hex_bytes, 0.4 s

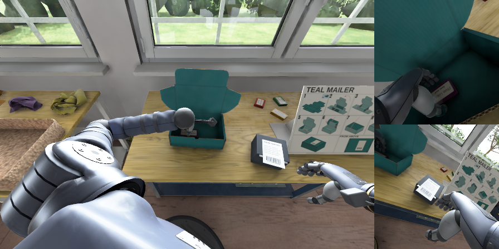R 368 432 137, -13 99 6, 22 -3 98, 68, tips 15 5 124, 21 88 125, 4 89 125, -13 89 121, -27 90 109. L 9 522 427, -3 100 1, -9 1 -100, 63, tips 15 -7 124, 21 -86 125, 4 -86 125, -12 -86 122, -27 -91 109. Base. Head 36 48. Camera 1302, 0 74 67, 100 0 0

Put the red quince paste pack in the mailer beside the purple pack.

8008008008008008004A280080080080080080080080080080080080080080080082E87A4D87F983B8F83DB7FF8338008007C38007FF7C38007FF7C98008017EC7F9800800800800800
